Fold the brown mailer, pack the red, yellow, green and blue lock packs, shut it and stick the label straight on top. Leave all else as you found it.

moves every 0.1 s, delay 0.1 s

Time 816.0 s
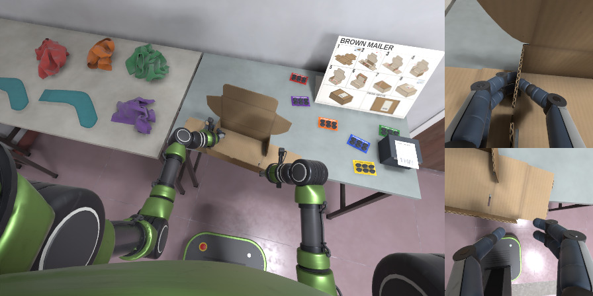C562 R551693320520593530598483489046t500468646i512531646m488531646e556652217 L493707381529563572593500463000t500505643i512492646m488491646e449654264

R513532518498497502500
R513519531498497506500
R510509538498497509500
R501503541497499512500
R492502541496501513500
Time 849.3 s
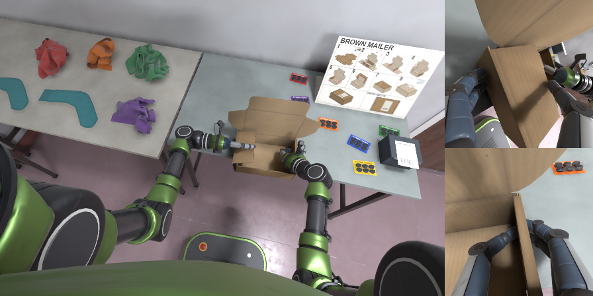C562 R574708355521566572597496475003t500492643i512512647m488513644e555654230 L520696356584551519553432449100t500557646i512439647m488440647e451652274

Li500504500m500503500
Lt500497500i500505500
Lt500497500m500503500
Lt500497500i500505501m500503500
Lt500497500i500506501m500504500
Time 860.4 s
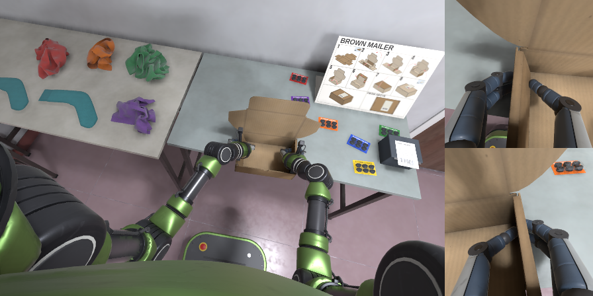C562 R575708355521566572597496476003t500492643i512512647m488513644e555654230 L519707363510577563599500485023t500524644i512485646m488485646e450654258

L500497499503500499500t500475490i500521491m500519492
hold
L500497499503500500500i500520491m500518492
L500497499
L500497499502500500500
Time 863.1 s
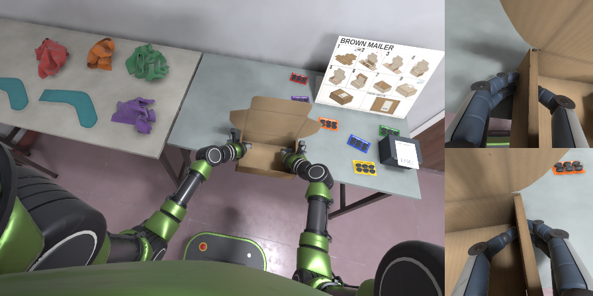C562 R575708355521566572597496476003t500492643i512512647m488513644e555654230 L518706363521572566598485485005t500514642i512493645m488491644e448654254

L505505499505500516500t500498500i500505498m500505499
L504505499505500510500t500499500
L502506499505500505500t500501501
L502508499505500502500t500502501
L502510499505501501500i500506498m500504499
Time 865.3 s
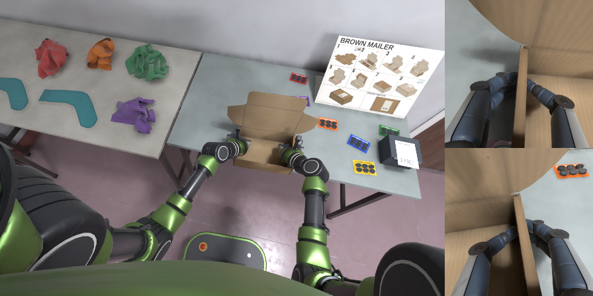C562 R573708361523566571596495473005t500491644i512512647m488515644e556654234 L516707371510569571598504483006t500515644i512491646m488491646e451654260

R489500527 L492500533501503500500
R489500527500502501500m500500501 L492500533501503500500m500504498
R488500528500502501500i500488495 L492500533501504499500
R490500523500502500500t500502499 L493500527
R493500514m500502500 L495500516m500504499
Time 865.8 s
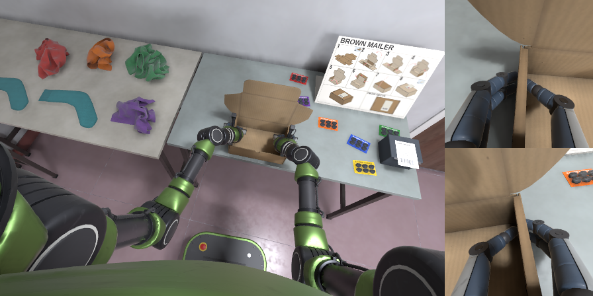C562 R569708373526566570595496469006t500491645i512513647m488516645e558654244 L513707386513569571598504478006t500515644i512492646m488492646e455652271

L498500506501501500500
hold
hold
Ri500491496 Lt500498499i500505498m500503498
Rt500501500i500497499 Lt500499500i500502500m500501500
Rt500499500i500501500 Lt500501500i500499500m500499500
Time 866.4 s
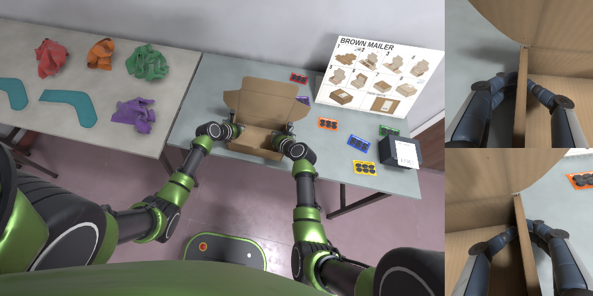C562 R568708376527566570595496468007t500491644i512513647m488517645e558653247 L512707389514569571597504477006t500515644i512492646m488492646e455652274

Rt500497500i500502500m500502500 Lt500502500i500498500m500498500
Rt500496500i500502500m500504500 Lt500504500i500497500m500497500
Rt500495500i500503499m500505500 Lt500505500i500496500m500496500
Rt500485501i500514499m500513501 Lt500513501i500484500m500484500
Rt500485501i500513499m500512501 Li500484500m500484500
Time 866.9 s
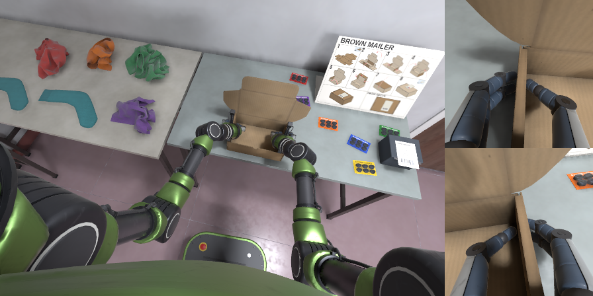C562 R567708375527566570595496468014t500487644i512516648m488521645e558653247 L512707388514569571597504477013t500519644i512488647m488489646e456652274

Ri500509499m500508501 Lt500507501
Rt500494500i500503500m500501501
R500496498500499501500m500497501 L500497498
R500480491496496504500 L499481492497500499500m500499500
R499461483491492507500 L498462484493501498500
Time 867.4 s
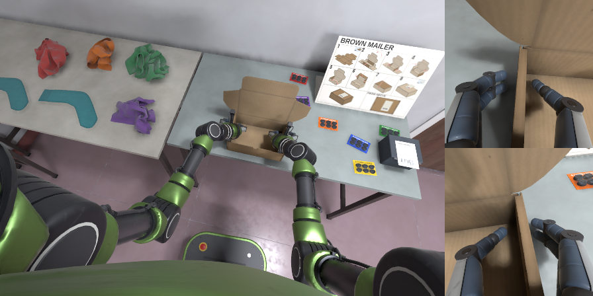C562 R567708375526566570595496469040t500471645i512528647m488530646e558653247 L512707388514569571597504477039t500529645i512473647m488473646e455652274

R498445478486492508500 L497446479487501499500
R497444477484495507500 L496444479485501501500
R498459483487498504500 L496459485488500502500
hold
L498493498497499501500
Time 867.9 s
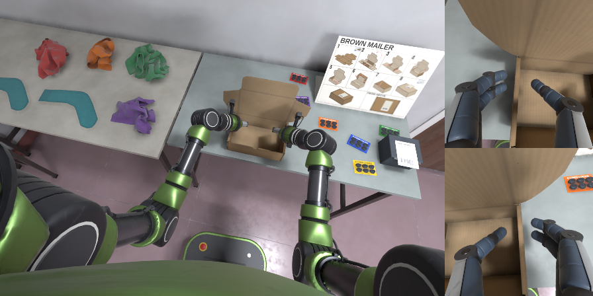C562 R566689368514579559597500477040t500471645i512528647m488528647e558654246 L511689381515579559597499476039t500529645i512472647m488473646e454652272

hold
hold
hold
hold
L500500499
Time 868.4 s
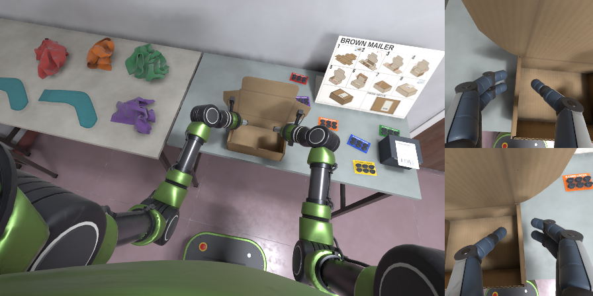C562 R566688367513581557597500477040t500471645i512528647m488528647e559653247 L511687380514581557597500477039t500529645i512472647m488473646e455652272

L500500499
R500500499
L499499498
hold
hold
hold
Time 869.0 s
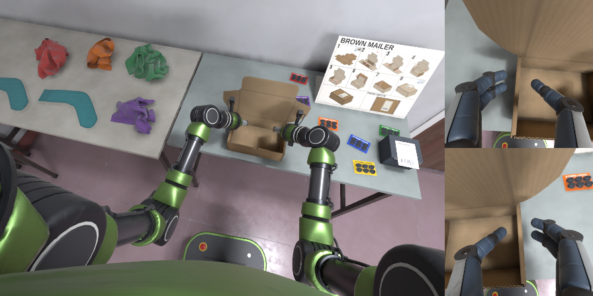C562 R566688367513581557597500477040t500471645i512528647m488528647e559653247 L511687380514581557597500477039t500529645i512472647m488473646e455652272

hold
R517495485498512501500t500492500i500508500m500508500 L497482498
R535491471497523501500t500484500i500515500m500516500 L491467496499500500500
R548487461495531502500t500486500 L476467490496500499500
R552487458495533502500 L461481483493500499500
R553489460495534501500 L450495478491500498500
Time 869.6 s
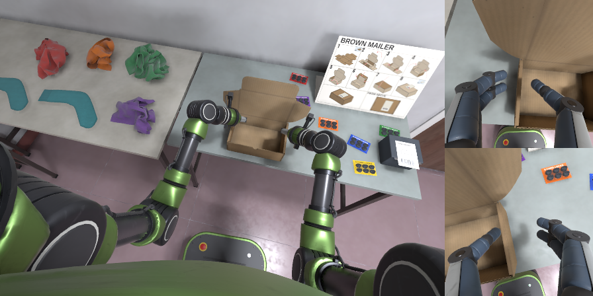C562 R576686359523583551591500458064t500458646i512540647m488540647e558654241 L507680379514582556597499477039t500529645i512472647m488473646e454652272

R554492463495533501500m500501500 L445501476491500498500
R557498470495531501500 L442503476490500498500
R561504476495528501500 L442504475490500498500
R564512483495525501500 L442504475490500498500
R565517487496523500500 L442504475490500498500
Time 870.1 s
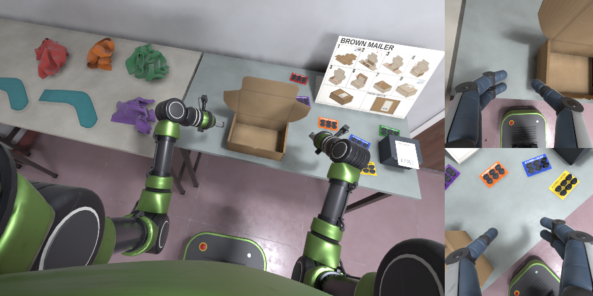C562 R601683345540587529562498421070t500456645i512543647m488543647e557654237 L485679369517588544597493477039t500529645i512472647m488473646e449653266

R566519490496522500500 L442504475490500499500
R566519491496522500500 L445504476490500499500
R567519491496522501500 L461503483
R567519491497522500500 L480501491
R567519491497522500500
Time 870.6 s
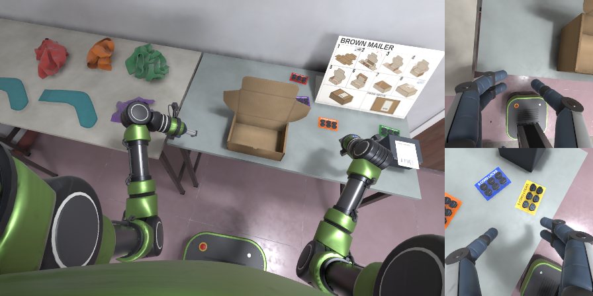C562 R629692340545589509532494406070t500456645i512543647m488543647e563653246 L462681359520592532597487478039t500529645i512472647m488473646e446654262

R563518492497521500500 L499500499499499500500
R545512494498515500500
R523506496
R507501498
hold
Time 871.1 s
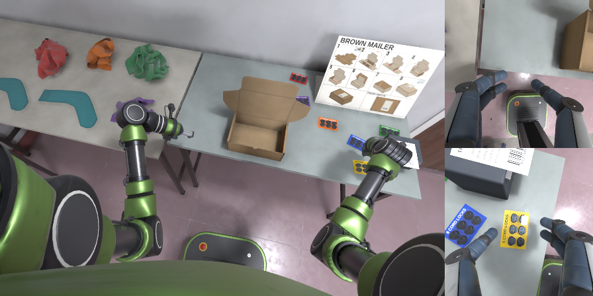C562 R651698336544590494507490401070t500456645i512543647m488543647e572650255 L460681358520593531597486479039t500529645i512472647m488473646e445654262

hold
hold
R501515500500501500500
R501529500500502500500 L500499499
R501533499500503500500
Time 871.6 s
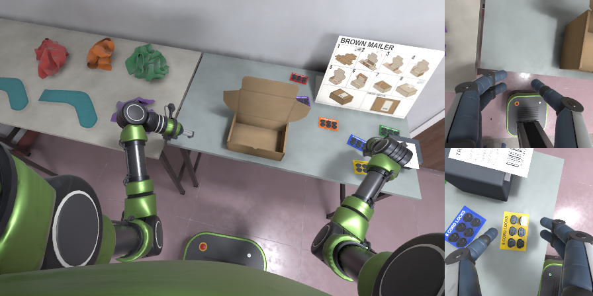C562 R652699337545589494506490401070t500456645i512543647m488543647e573650256 L460681358520593531597486479039t500529645i512472647m488473646e446654262

R500525499500502500500
R500514499
hold
hold
hold
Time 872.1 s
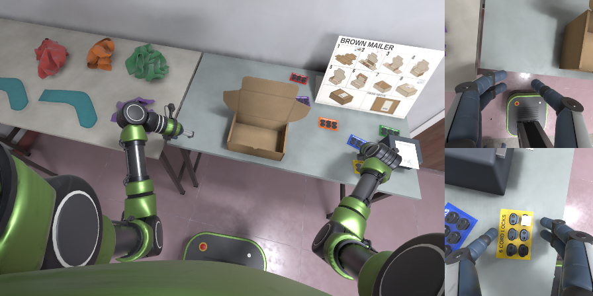C562 R652709337544589493504490401070t500456645i512543647m488543647e574650256 L460681358520593531597486479039t500529645i512472647m488473646e446654262

hold
Rt500509500i500492500m500492500
Rt500512500i500488500m500488500
Rt500512500i500488500m500488500
Rt500512500i500488500m500488500
Rt500502500i500498500m500498500
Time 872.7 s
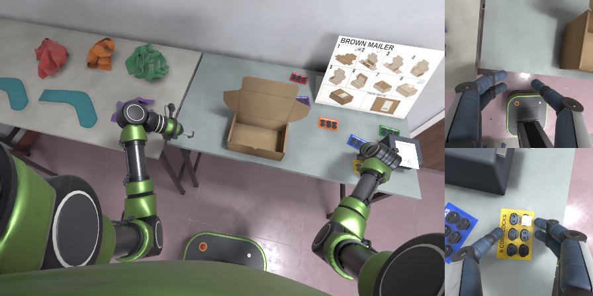C562 R652709337544589493504491401048t500467645i512532647m488532647e574650256 L460681358520593531597486479039t500529645i512472647m488473646e446654262

Rt500506499i500496499m500496499
Rt500511497i500494498m500492498
Rt500513497i500491498m500489498
Rm500489497
Rt500513497i500495499m500486497
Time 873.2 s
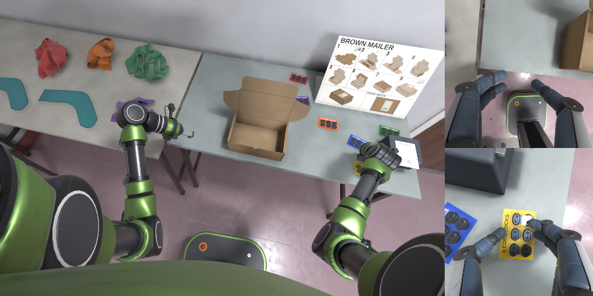C562 R652709337544589493504490401040t500470645i512522645m488532647e574650256 L460681358520593531597486479039t500529645i512472647m488473646e446654262

Ri500497499m500485497
Rm500484497
R499496499
R498489499
R488480503500497500500
R469474509500492500500
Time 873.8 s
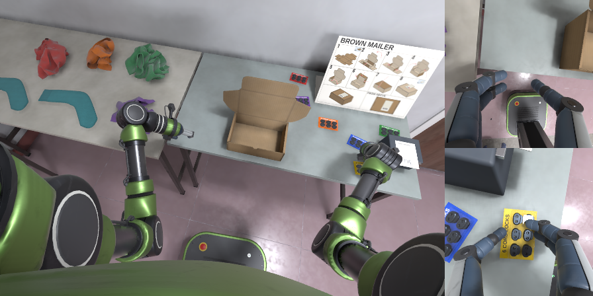C562 R652708336544589493504490401037t500471645i512519644m488533647e573650256 L460681358520593531597486479039t500529645i512472647m488473646e446654262

R452472514500488500500
R442471517500486500500
R439472518500485500500
R438472518500485500500
R438472518500485500500
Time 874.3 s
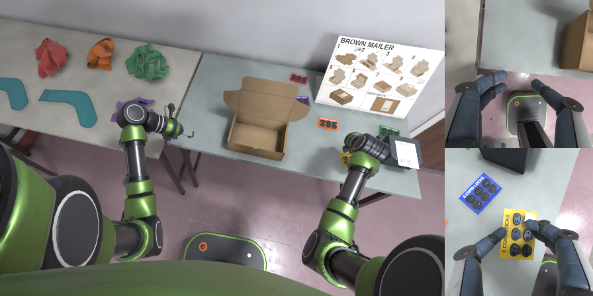C562 R631696343545589501522490403037t500471645i512519644m488533647e567652252 L460681358520593531597486479039t500529645i512472647m488473646e446654262

R438472518500485500500
R438472519500485501500
R438472519500485501500
R438472518500485501500
R439472518500485501500
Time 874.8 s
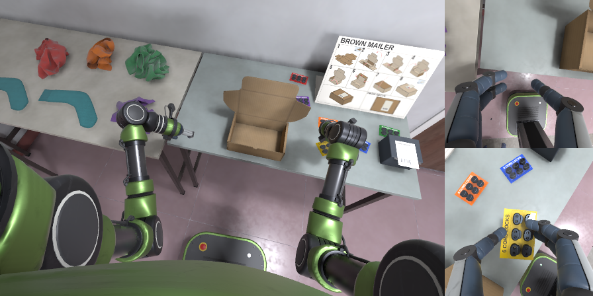C562 R604684352544589511543490410037t500471645i512519644m488533647e561653250 L460681358520593531597486479039t500529645i512472647m488473646e446654262

R439472518500484501500
R439472518500484501500
R439474518500484500500
R439478518500483500500
R440489517500478501500
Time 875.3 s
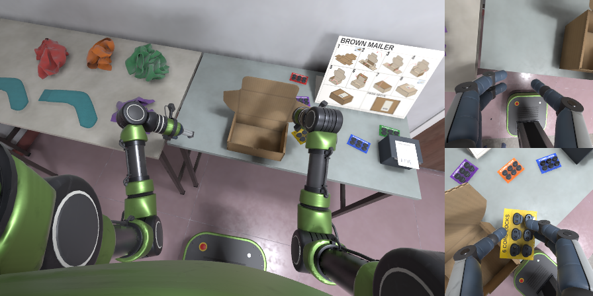C562 R578673360540589521563490423037t500471645i512519644m488533647e559652254 L460681358520593531597486479039t500529645i512472647m488473646e446654262

R442503517500473501500
R444518516500467501500
R445530516500463501500
R446535516500460501500
R447538516500459501500
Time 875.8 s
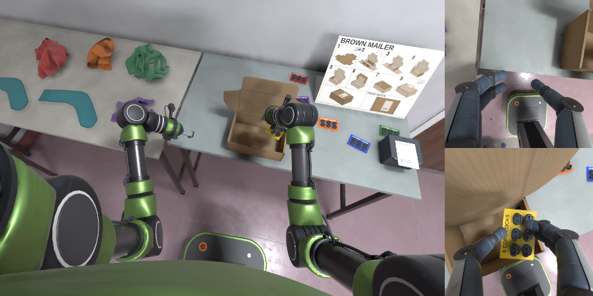C562 R552678368527589535590489458037t500471645i512519644m488533647e556651258 L460681358520593531597486479039t500529645i512472647m488473646e446654262

R457531513501466501500
R473520507501479501500
hold
R498501499500497501500
hold
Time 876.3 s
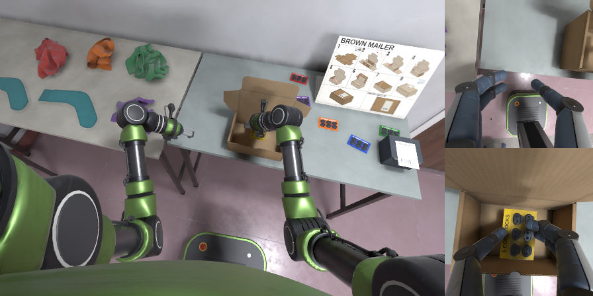C562 R538687372513589543599490493037t500471645i512519644m488533647e555650261 L460681358520593531597486479039t500529645i512472647m488473646e446654262

R501499499
hold
hold
R501500500
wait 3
R501518499
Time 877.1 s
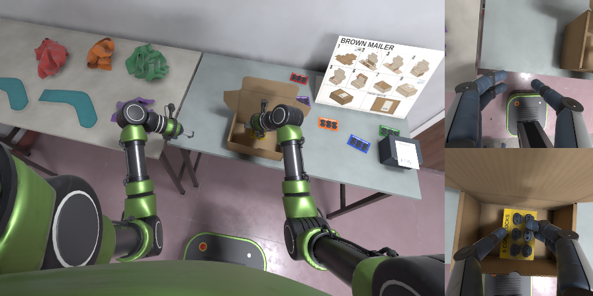C562 R538688372512589543599490493037t500471645i512519644m488533647e555650262 L460681358520593531597486479039t500529645i512472647m488473646e446654262

R501537498
R501551497
R500550497
R500539498
R500525498
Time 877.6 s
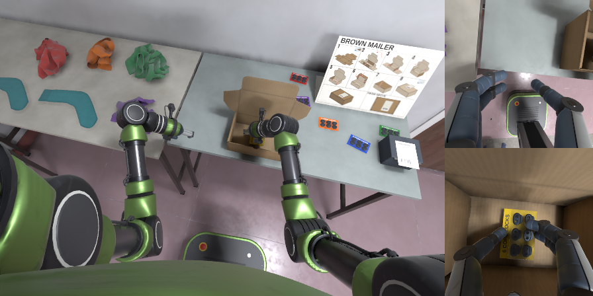C562 R538702372512590543599490493037t500471645i512519644m488533647e555651261 L460681358520593531597486479039t500529645i512472647m488473646e446654262

R500512499
hold
hold
hold
Rt500506499m500492499
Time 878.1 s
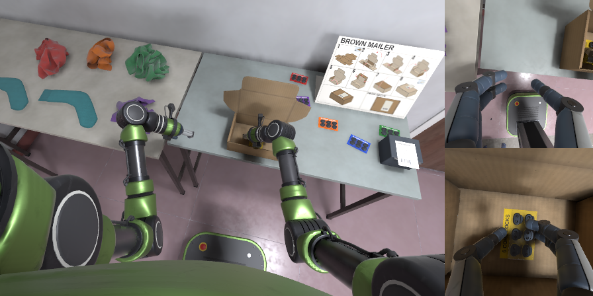C562 R538709372512589543599490493037t500471645i512519644m488533647e555651261 L460681358520593531597486479039t500529645i512472647m488473646e446654262

Rt500499500m500499500
Rt500498500i500502500m500501500
Rt500497500i500503500m500502500
Rt500496500i500505500m500504500
Rt500491500i500513501m500508499
Rt500480500i500523502m500515499
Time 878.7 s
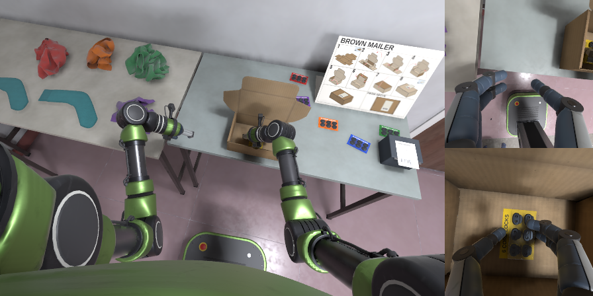C562 R538709372512589543599490493042t500469645i512521644m488535647e555651261 L460681358520593531597486479039t500529645i512472647m488473646e446654262

Rt500469499i500529502m500521500
Rt500466498i500526501m500518500
Rt500471497m500509500
Rt500482497
hold
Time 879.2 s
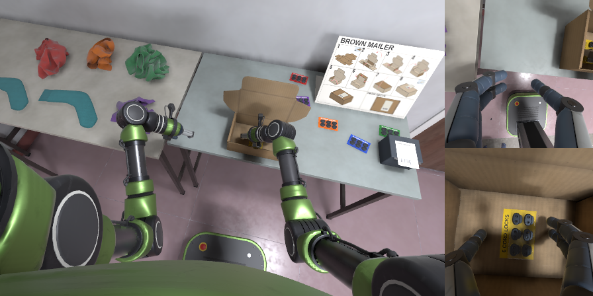C562 R538709372511589543599491493107t500432644i512555647m488558647e555651261 L460681358520593531597486479039t500529645i512472647m488473646e446654262

R500490499t500499500
R500473499t500504501
R502456499t500513503
R504446498t500514503
R513448493500501500500t500511502
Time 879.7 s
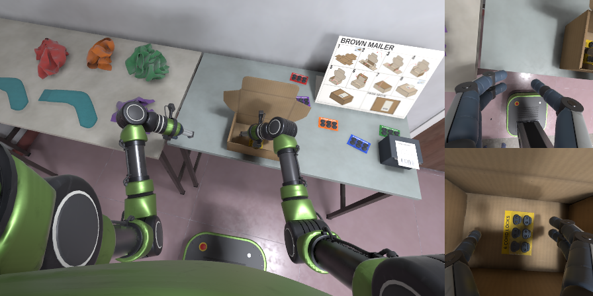C562 R538702372512589543599490493111t500430643i512557647m488558647e555651260 L460681358520593531597486479039t500529645i512472647m488473646e446654262

R525458487501502500500
R539472480501504500500
R550483474501505500500
R557490471502506499500
R560494469502507499500
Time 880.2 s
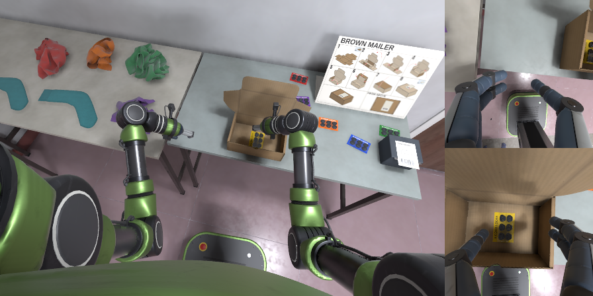C562 R550685366513589544599491490100t500440645i512557647m488558647e557652255 L460681358520593531597486479039t500529645i512472647m488473646e446654262

R561495469502507499500
R561495470502507499500
R561495470501506499500
R561496470501506500500
R561497474502507500500
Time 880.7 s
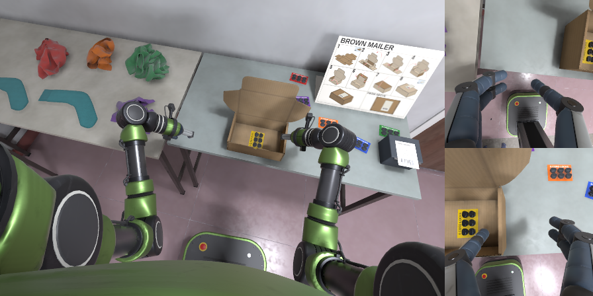C562 R577683354518587545598491480100t500440645i512557647m488558647e559654245 L460681358520593531597486479039t500529645i512472647m488473646e446654262

R561501481502507499500
R561505493502507499500
R561510505501507499500
R561514515501507499500
R561516520502507499500
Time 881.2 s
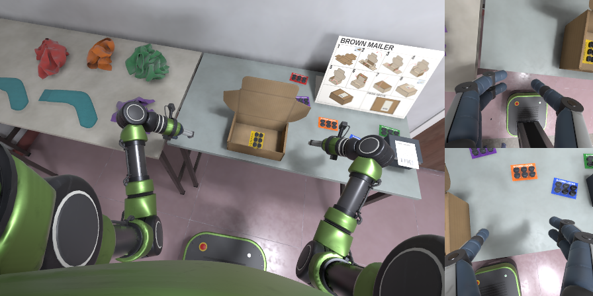C562 R603684348522586546595491470100t500440645i512557647m488558647e563653246 L460681358520593531597486479039t500529645i512472647m488473646e446654263

R561517522502507499500
R560517522502507499500
R560517522502506499500
R560517523502506499500
R561517523502506499500
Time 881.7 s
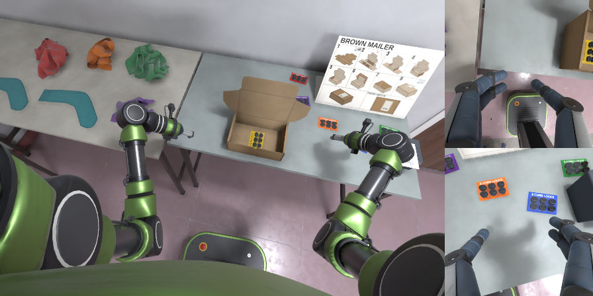C562 R629692357527585545592492461100t500440645i512557647m488558647e576649259 L460681358520593531597486479039t500529645i512472647m488473646e446654262

R560517523502507499500
R549513518502506500500
R529507510
R511502504
hold
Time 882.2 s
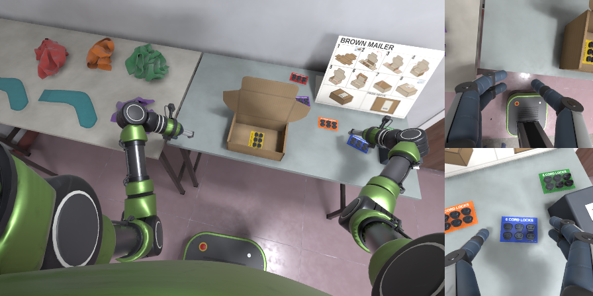C562 R652698366530584545588493453100t500440645i512557647m488558647e591640271 L460681358520593531597486479039t500529645i512472647m488473646e445654262

hold
R499499499500500499500
hold
hold
hold
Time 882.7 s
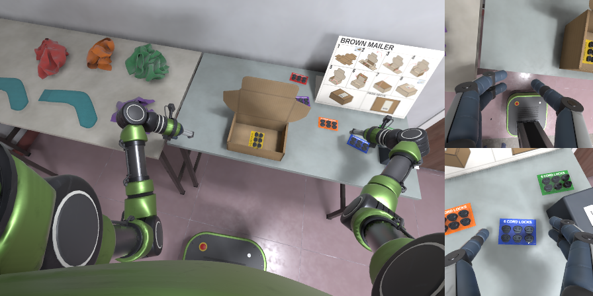C562 R653699366531584545588492453100t500440645i512557647m488558647e591640271 L460681358520593531597486479039t500529645i512472647m488473646e446654262

hold
R498498499
hold
hold
R499498500
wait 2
R499514499
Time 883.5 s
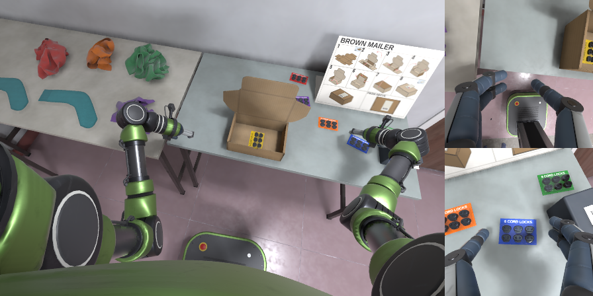C562 R653698366531584545588492453100t500440645i512557647m488558647e591640271 L460681358520593531597486479039t500529645i512472647m488473646e446654262

R499528499
R499533499
R500525499
R500514499
hold
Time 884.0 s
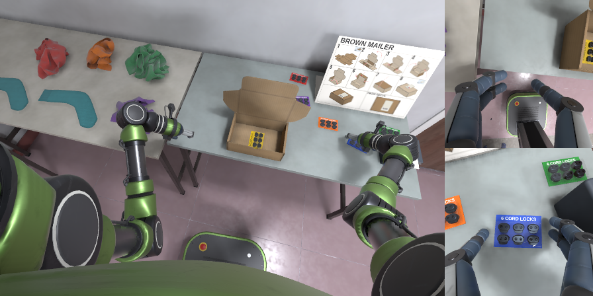C562 R653709366531584545588492453100t500440645i512557647m488558647e592638272 L460681358520593531597486479039t500529645i512472647m488473646e446654262

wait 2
Rt500501500
hold
Rt500509500i500492500m500492500
Rt500513500i500488500m500489500
Rt500513500i500488500m500489500
Rt500506500i500496500m500496500
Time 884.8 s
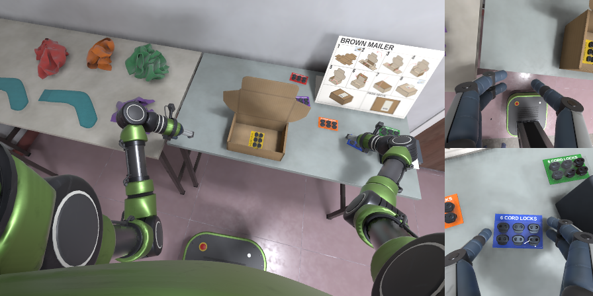C562 R653709366531584545588493453087t500447645i512551647m488552647e593638273 L460681358520593531597486479039t500529645i512472647m488473646e446654262

Rt500504500i500498500m500497500
Rt500509500i500495500m500493500
Rt500514500i500491500m500489500
Rt500512500m500488500
Rt500514499i500492499m500484499
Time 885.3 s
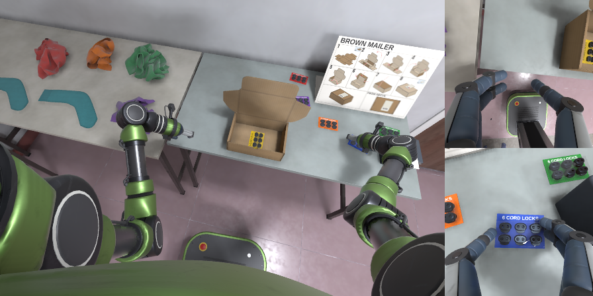C562 R653709366531584545588492453073t500455645i512540647m488550647e593638273 L460681358520593531597486479039t500529645i512472647m488473646e446654262

Rt500514499i500494499m500482499
Ri500495500m500481499
Ri500497500
R499495499
R498488499t500512499m500483499
R487481496500499500500i500501500m500484499
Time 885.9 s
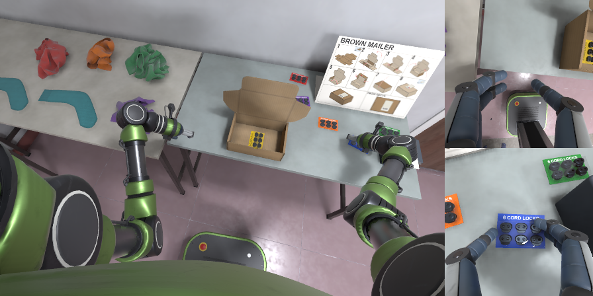C562 R653709366531584545588492453068t500456645i512533646m488550647e593638273 L460681358520593531597486479039t500529645i512472647m488473646e446654262

R468478491500497500500t500511499
R450478486500496500500t500510499i500502500m500484499
R440477483500495500500t500509499m500485499
R437477482500494500500m500485500
R436477482500494500500t500508499i500501500
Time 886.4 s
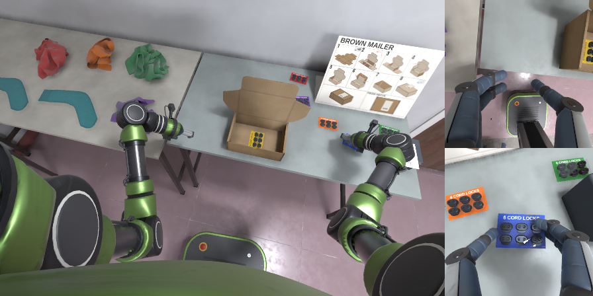C562 R639701363529584546590492457069t500456645i512534646m488551646e581646264 L460681358520593531597486479039t500529645i512472647m488473646e446654262

R437478482500494500500t500508500i500501500
R437478482500494500500m500483500
R437478483500494500500m500482500
R436479485500494501500t500511499i500499500m500482499
R436481491501494501500t500513499i500498500m500481499
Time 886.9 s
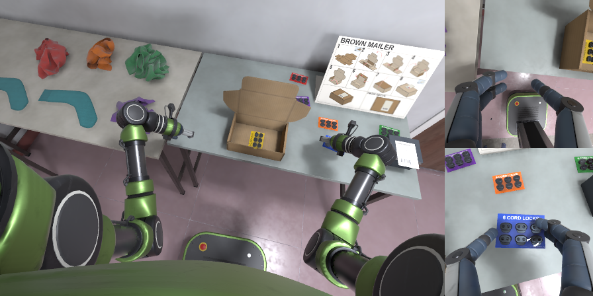C562 R612691355526584548593492465070t500455645i512535646m488550646e566652250 L460681358520593531597486479039t500529645i512472647m488473646e446654262

R436484500501494501500t500514499
R436488509500494500500t500513499
R436490516500494500500t500512499m500484500
R436492519500494501500
R436492520500494501500t500510499i500501500
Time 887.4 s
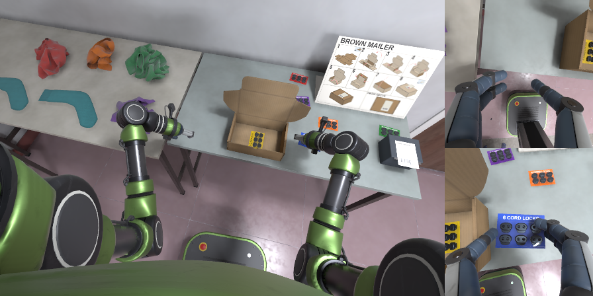C562 R584685356522584550596492473068t500456645i512533646m488550646e559654244 L460681358520593531597486479039t500529645i512472647m488473646e446654262

R435492521500494501500m500485499
R435492521500493500500t500509499i500502500
R435492522501493500500
R436492521501494501500t500508500m500484500
R443501519501495501500
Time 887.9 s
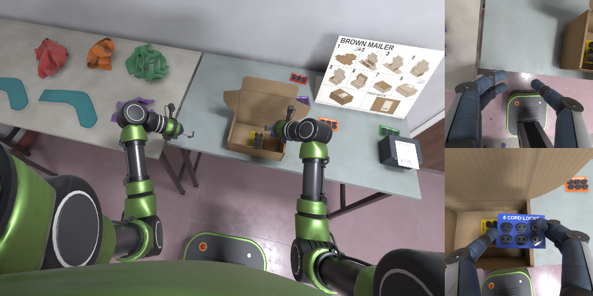C562 R556682366517584552598492481069t500456645i512534646m488551646e557653249 L460681358520593531597486479039t500529645i512472647m488473646e446654262

R456516514500496501500m500482500
R472523508t500511499i500499500m500482499
R486517503t500513499i500498500m500481499
Rt500514499
R499501499501499500500t500513499
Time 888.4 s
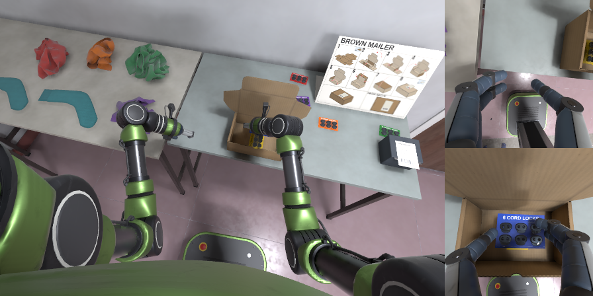C562 R538687371514584553599492486069t500456645i512534646m488550646e555652254 L460681358520593531597486479039t500529645i512472647m488473646e446654262

Rt500512499m500484500
hold
R501502499t500510499i500501500m500485500
R501516499t500509499i500502500
R500533499
